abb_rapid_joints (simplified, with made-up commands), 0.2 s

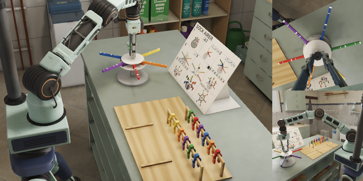R joints -28 56 32 57 -27 74 -116, 501 441 1012, -1 0 -100, 13 99 0, 28. Torso joints 407. Base. Camera 3 -1294 1980, 24 80 -55, 96 -28 0
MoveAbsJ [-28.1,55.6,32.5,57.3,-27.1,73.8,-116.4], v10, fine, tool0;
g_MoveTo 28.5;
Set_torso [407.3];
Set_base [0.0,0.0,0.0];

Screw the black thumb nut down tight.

MoveAbsJ [-29.3,54.9,29.3,57.5,-24.3,73.0,-101.1], v80, fine, tool0;
g_MoveTo 0.0;
Set_base [0.0,0.1,0.0];
